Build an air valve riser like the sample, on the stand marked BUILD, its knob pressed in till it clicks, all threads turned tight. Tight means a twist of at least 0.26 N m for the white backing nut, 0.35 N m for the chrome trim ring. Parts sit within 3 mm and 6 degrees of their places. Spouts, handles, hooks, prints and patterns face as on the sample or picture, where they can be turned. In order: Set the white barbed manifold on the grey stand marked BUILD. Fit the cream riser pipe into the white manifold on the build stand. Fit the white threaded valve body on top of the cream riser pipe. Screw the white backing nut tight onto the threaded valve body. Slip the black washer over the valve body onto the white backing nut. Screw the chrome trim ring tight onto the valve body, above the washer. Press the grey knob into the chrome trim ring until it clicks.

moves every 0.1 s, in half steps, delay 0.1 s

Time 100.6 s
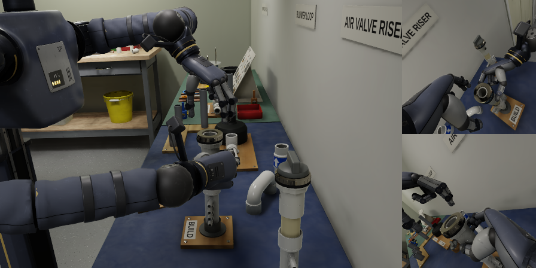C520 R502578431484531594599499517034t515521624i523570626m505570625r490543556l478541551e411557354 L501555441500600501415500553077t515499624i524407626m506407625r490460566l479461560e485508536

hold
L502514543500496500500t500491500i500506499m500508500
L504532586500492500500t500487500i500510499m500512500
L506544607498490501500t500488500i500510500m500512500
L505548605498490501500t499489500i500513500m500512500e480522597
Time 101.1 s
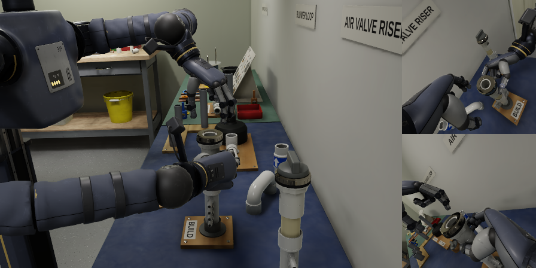C520 R502578431484531594599499517034t515521624i523570626m505570625r490543556l478541551e411557354 L502559453500600501413500550060t516490624i524414625m506416625r490460566l479461560e483512549

L503554597500490500500t500498500i500502500m500501500
L503558591502490499500t501484498i499508499m500507498r500499498l500499498
L503564589502490499500t500498500i500505500m500504500r499500500l500499500
L504568586500490500500t500497500i500505500r500500501l500500501
L505574582500490500500t500499500m500501500r500500501l500501501
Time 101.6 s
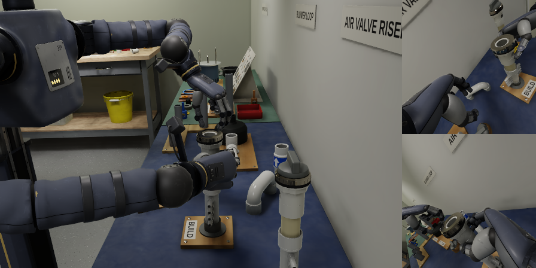C520 R502578431484531594599499517034t515521624i523570626m505570625r490543556l478541551e411556354 L503575479501600501409500541037t516478624i523426625m506426625r490460565l479460559e475521572

L503580576500490500500t501482496i499508499m500507498r500500498l500500498e462532557
L502586566500490500500t500501500i501500500m500501500r499500500l500500499e465534545
Rt504544482i498478493 L503588553500490500500t499505501i501500500m500499501r500500501e472538531
L503582539500488500500l500500501e482536516
L501572525500490500500e490532503
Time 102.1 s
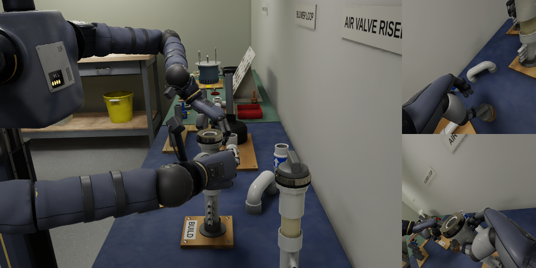C520 R502578431484531594599499517034t515521624i524570626m505570625r490543556l478541551e411557354 L504597497500600500405500532034t515477624i524428625m506428625r490460566l478461559e467530583

L501554512500492500500
L501536504500494500500
L500516500
L500504500
hold
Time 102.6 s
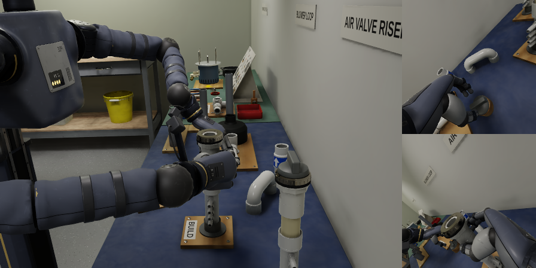C520 R502578431484531594599500517034t515521624i524570626m505570625r490543556l478541551e411557354 L504608499500600500404500527037t515479624i524427625m506427625r490460566l478461559e466535582

hold
R499498504500498500500t501524494i498489497m501490497 L499520496t500494500i499504500m500505500
R500496506498496501500t499500500i500499500m500499500 L498540492
Rt500499500i500502500m500501500 L498536494i500504500m500505500
R502496499t501498500i500503500m499503500 L499520498t500495500i500504500m500505500
R501494489t501498499i500504500m500504500 Lt500496500i500504500m500505500
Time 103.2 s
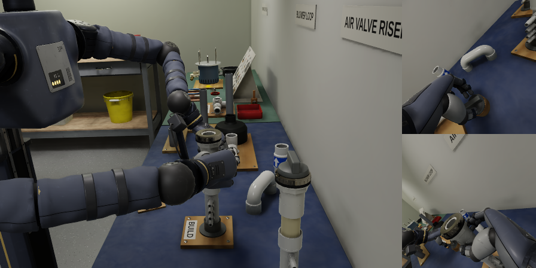C520 R502578432482532593598500518039t514518625i524571626m505572625r490543556l478541551e412556354 L504614498500600500404500527027t515474624i524432625m506432625r490460566l478461559e466539580

R502490479t501493499i500507500m500508500r500499502l500499501 Lt500496500i500504500m500505500
R507486460t500488500i500514500m501515500r500497504l501497503 Lt500496500i500504500m500505500
R509482445t500488500i500514500m501515500r500499505l501498505 Lt500496500i500504500m500505500
R506470436m501509500r500499503 Lt500496500i500504500m500505500
R500460429t500497500r500500502 Lt500495500i500504500m500505500
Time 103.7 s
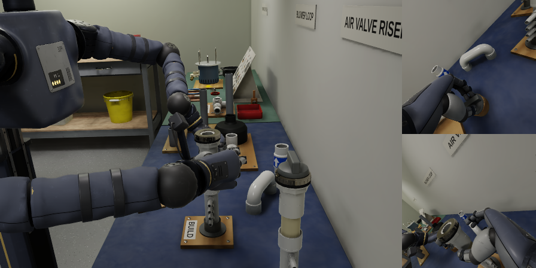C520 R503574422483532593598500518067t515506624i524587626m506588625r490541560l479539555e411553352 L504615498500600500404500527014t515468624i524438625m506440625r490460566l478461559e466539580

R487458420502502499500r500500502l500501503 Lt500499500i500504500m500505500
R476462417r500500502e467468474 Lt500500499i500504500m500500499
R470472425t500501500r500500502l500500503e464468475 Li500505500m500500499
R473482441r500500502 Lt500496499i499500500m500502499
R483492470500500500500r500500502 Lt501489498i499502499m500506499r500500498l501500499
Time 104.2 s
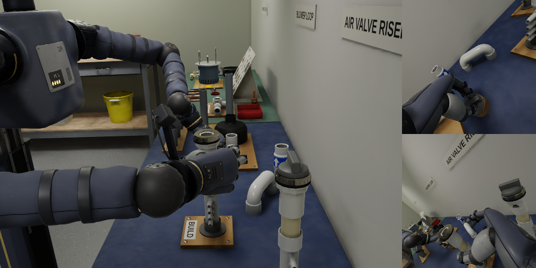C520 R499565403484531594599500517070t515504624i524589626m506589625r490541563l478540558e404547347 L503615498500600500404500527011t515468624i524442626m506442625r490460566l478461559e466539580

R493498492 L501500502t502482495i499505498m499509497r500500497l501500497
R500500500r500500502 Lt502479493i499508497m499510495
Rr500499501 Li499509497m499510495r500500497
Lm499511495r500500497l501500498
Ll501500498
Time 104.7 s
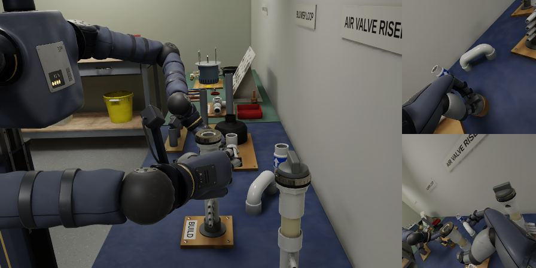C520 R497564399484531594599500517069t515505624i524589626m506589625r490541566l478539559e402546346 L504615498500600500404500527008t515466624i524442625m506443626r490460563l479461556e466539580

Lr500500497l500500498
Lm500510495r500500497l500500498
hold
Lr500499497l500499498
L500494500
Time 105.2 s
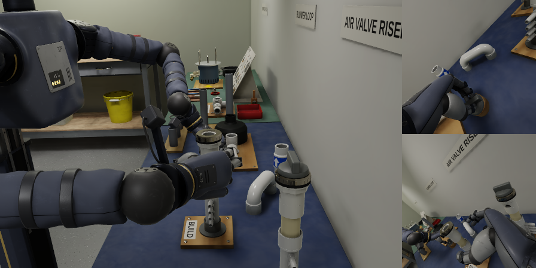C520 R497564399484531594599500517069t515505624i524589626m506589625r490540566l478539559e402546346 L504615498500600500404500527008t515466625i524443625m506443626r491460559l479461553e466539580

L500484500
L500468500
L500454500r499499499l500499499e502474508
L499438498500498500500e506466505
L500424492e509460502
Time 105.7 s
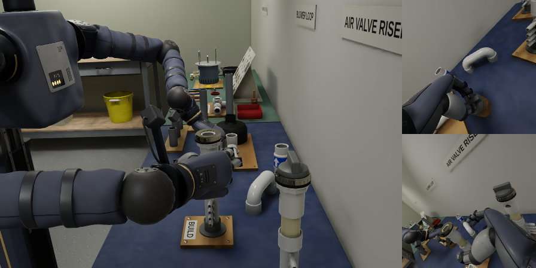C520 R497564399484531594599500517069t515505624i524589626m506589625r490540566l478539559e402546346 L504609498501600500404501527008t515466625i524443625m507443626r490459557l479459552e466536581

L499412482501496502500r500498499
L500406471501494502500
L498406457500494500500
L498410449500494500500e535458455
L497414440500494500500
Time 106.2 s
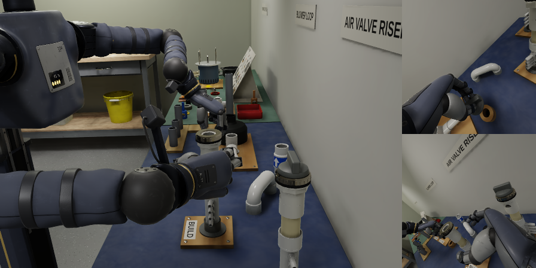C520 R497564399484531594599500517069t515505624i524589626m506589625r490540566l478539559e402546346 L503585492500600500403500523008t515466625i524443625m507443626r490457556l478459551e471526578

L498418436500494500500
L496424430500494500500
L497428426500494500500
L496434422500494500500e529460413
L496438420500494500500e523460414
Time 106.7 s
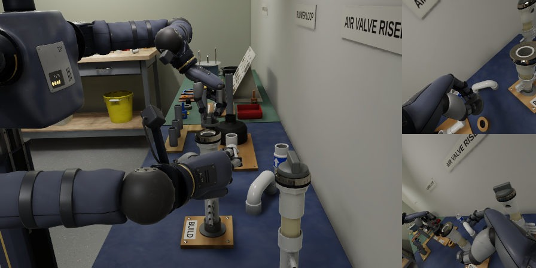C520 R497564399484531594599500517069t515505624i524589626m506589625r490540566l478539559e402546346 L503562472500600500401500517008t515466625i524443625m507443626r490457556l478459551e482513555

L496440416500494500500e517462410
L496444414500494500500
L497450409500494500500
L496458407500494500500
L496468414499494498500
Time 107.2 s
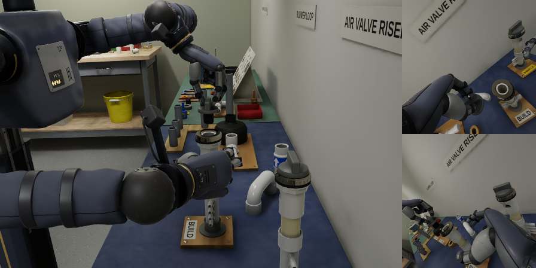C520 R497564399484531594599500517069t515505624i524589626m506589625r490540566l478539559e402546346 L501547449500600500401500511008t515466625i524443625m507443626r490457556l478459551e484505529

L497482424499494498500
L498500442e490494438
L498514465498496501500e494500464
L500516485
hold
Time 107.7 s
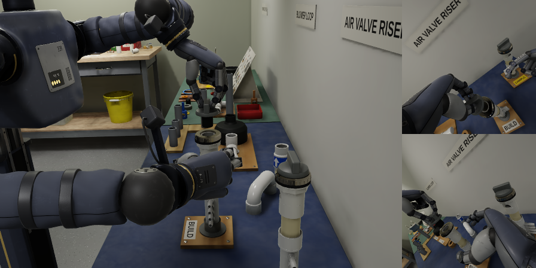C520 R497564399484531594599499517069t515505624i524589626m506589625r490540566l478539559e402546346 L501546433500600500400500506008t515466625i524443625m507443626r490457556l478459551e482504515

hold
hold
hold
hold
hold
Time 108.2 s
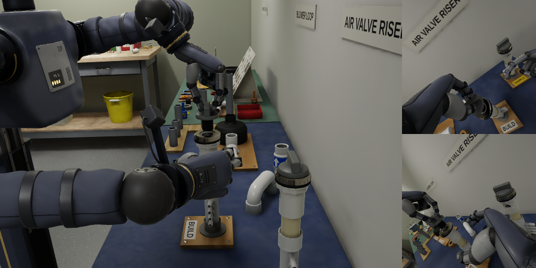C520 R497564399484531594599500517069t515505624i524589626m506589625r490540566l478539559e402546346 L501547433500600500400500506008t515466625i524443625m507443626r490457556l478459551e482504515

hold
hold
hold
Lt501481493m499511494
hold
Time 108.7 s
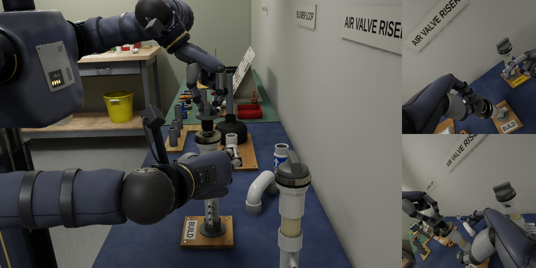C520 R497564399484531594599500517069t515505624i524589626m506589625r490540566l478539559e402546346 L501547433500600500400500506008t515466625i524443625m507443626r490457556l478459551e482504515

hold
hold
hold
hold
hold
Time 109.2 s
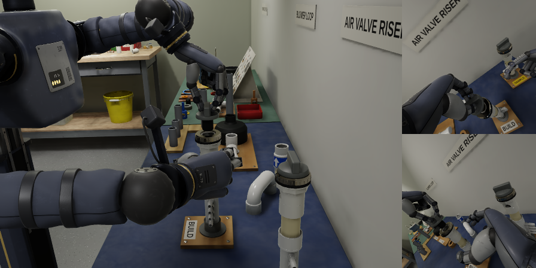C520 R497564399484531594599500517069t515505624i524589626m506589625r490540566l478539559e402546346 L501547433500600500400500506008t515466624i524443625m506444625r490457556l478459551e482504515

hold
hold
hold
hold
hold
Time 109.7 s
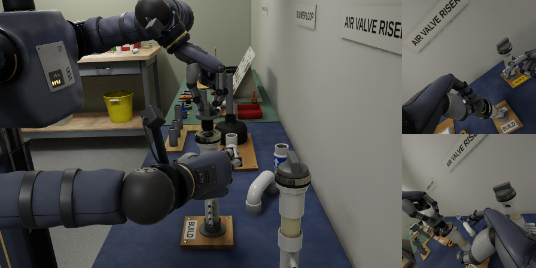C520 R497564399484531594599500517069t515505624i524589626m506589625r490540566l478539559e402546346 L501547433500600500400500506008t515466624i524443625m506444625r490457556l478459551e482504515

hold
hold
hold
hold
hold
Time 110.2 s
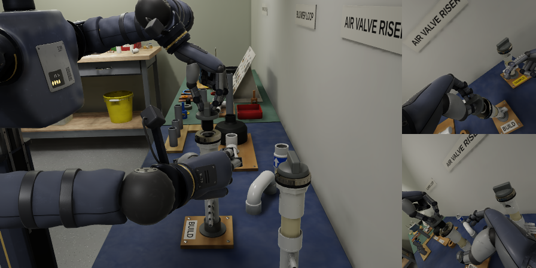C520 R497564399484531594599500517069t515505624i524589626m506589625r490540566l478539559e402546346 L501547433500600500400500506008t515466624i524443625m506444625r490457556l478459551e482504515

hold
hold
hold
hold
L500504500500504500500
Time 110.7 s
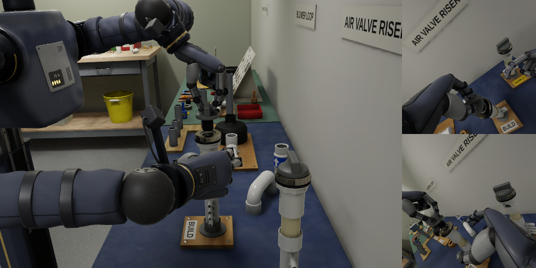C520 R497564399484531594599500517069t515505624i524589626m506589625r490540566l478539559e402546346 L501547433500600500400500506008t515466624i524443625m506444625r490457556l478459551e482504515

L501510502502506499500
L501514502
L500516500500502500500
L500522500
L501528502
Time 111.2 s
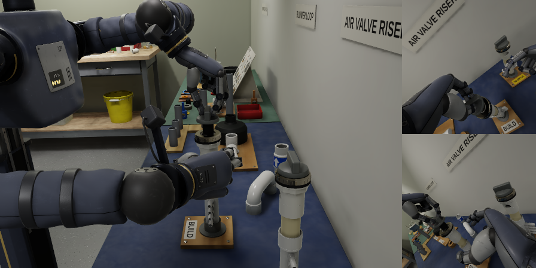C520 R497564399484531594599500517069t515505624i524589626m506589625r490540566l478539559e402546346 L501550433500600500400500509008t515466624i524443625m506444625r490457556l478459551e483506516

L501526502
L501522502
L500520500
L500520500
L498522501
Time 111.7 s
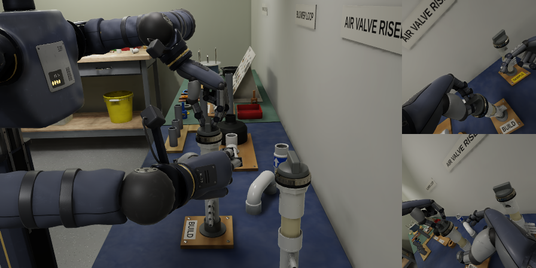C520 R497564399484531594599499517069t515505624i524589626m506589625r490540566l478539559e402545346 L501556433500600500400500509007t515466624i524443625m506444625r490457556l478459551e483510516

L501528502t501482494i498509496
L502534501t502480493i498508497m499510496
L502540501
L502540501502500501500
L502536501
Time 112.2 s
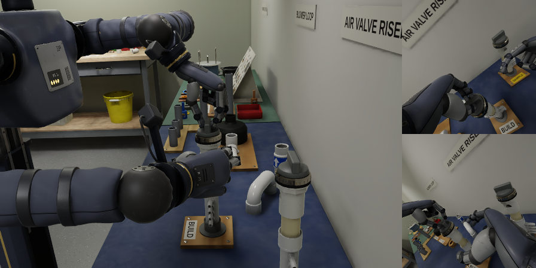C520 R496563399484531594599499517069t515505624i524589626m506589625r490540566l478539559e402545346 L501556433501600499400501509007t515466624i523443625m506444625r490457556l478459551e483510516

L502526501
L502516501
L502508501
L502504499e499494496
L500502500e499494496
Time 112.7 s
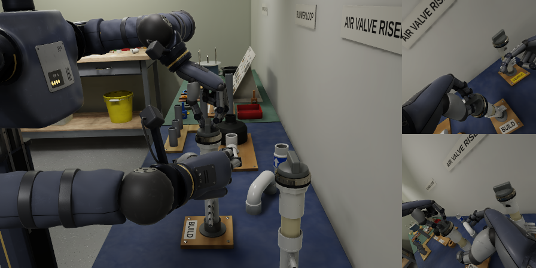C520 R497564399484531594599499517069t515505624i524589626m506589625r490540566l478539559e402546346 L501556433500600500400500509007t515466624i523443625m506444625r490457556l478459551e483510516

Le499496498
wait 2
Lt501485496i499506498m500508497
Lt500495499i500502499m500503499
L500500500t500501500i500499500m500499500
Lt500502500i500498500m499498500
Lt500503500i500497500m500496500
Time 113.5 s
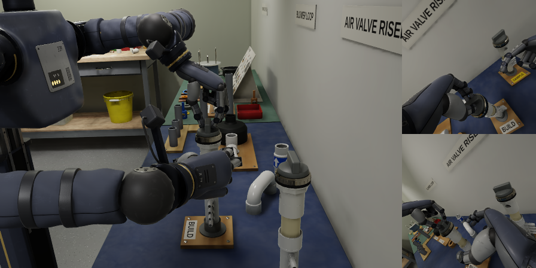C520 R497564399484531594599499517069t515505624i524589626m506589625r490540566l478539559e402546346 L501556433500600500400500509010t515468625i524442625m506443626r490457556l478459551e483509516

Lt500503500i500496500m500495500
Lt500509499i500490500m500487499r500502504l500500503
Lt500506499m500486499r500501504l500501503
Lm500492500r500502507l501502506
Lt500501500m500499500r500500504
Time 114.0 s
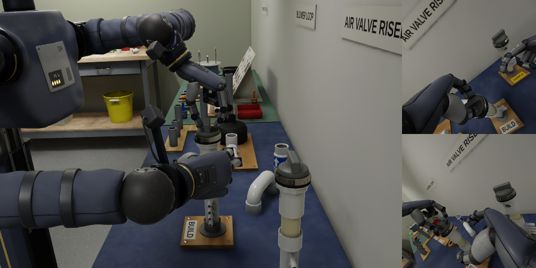C520 R497564399484531594599500517069t515505624i524589626m506589625r490540566l478539559e402546346 L501556433500600500400500509028t515475624i524433625m506431625r490458559l478459553e483509516

Lr500500504l500500503
Lm500502500r500500502l500500502
L500496500r500500502l500500502
L500488500
L501478502r500501501
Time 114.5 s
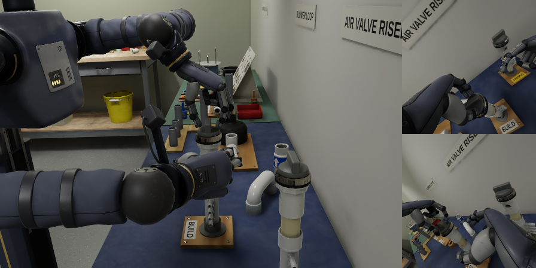C520 R497564399484531594599500517069t515505624i524589626m506589625r490540566l478539559e402546346 L501556433500600500400500509030t515476624i524431625m506430625r490459565l478461559e483509516

L501466502r500501501
L501454502
L500444508
L501436518
L505434538e499464534
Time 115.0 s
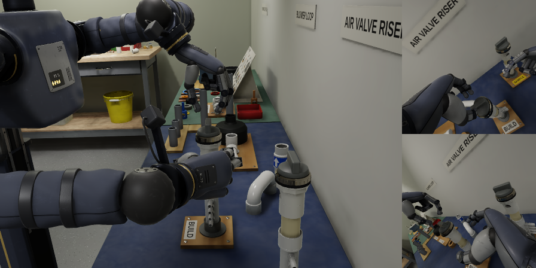C520 R497564399484531594599500517069t515505624i524589626m506589625r490540566l478539559e402546346 L501544434500600500400500509030t515476624i524431625m506430625r490460566l478461559e483503518

L508438558e500466552
L511448574e501474568
L511460582
L511468582
L512478578
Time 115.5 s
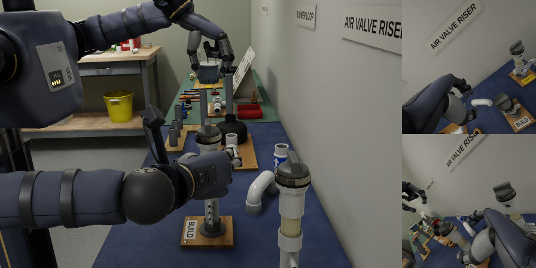C520 R497564399484531594599500517069t515505624i524589626m506589625r490540566l478539559e402546346 L504530452501600500400501509030t515476624i524431625m506430625r490460566l478461559e483497536

L511486566
L507492552
L505496530
hold
hold
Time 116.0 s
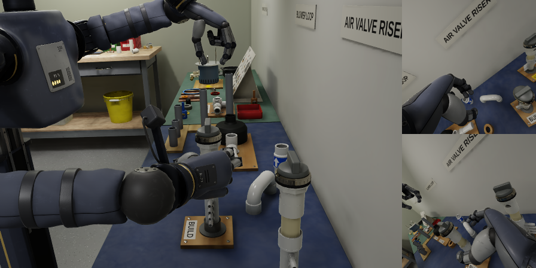C520 R497564399484531594599500517069t515505624i524589626m506589625r490540566l478539559e402546346 L506527465500600500400500509030t515476624i524431625m506430625r490460566l478461559e482497546

hold
hold
hold
hold
hold
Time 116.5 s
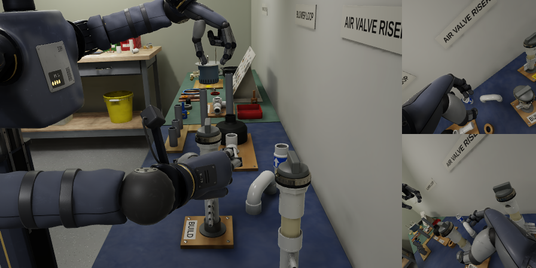C520 R497564399484531594599500517069t515505624i524589626m506589625r490540566l478539559e402546346 L506527465500600500400500509030t515476624i524431625m506430625r490460566l478461559e482497546

hold
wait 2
R506516515496500499500t500497500i500503500m500503500 L495504474t500503500i500497500m500497500
R513536530491500498500 L490510445500498500500e505492446
R517554545485500498500 L487522418e505494426
R519564553480498497500 L485530404500498500500
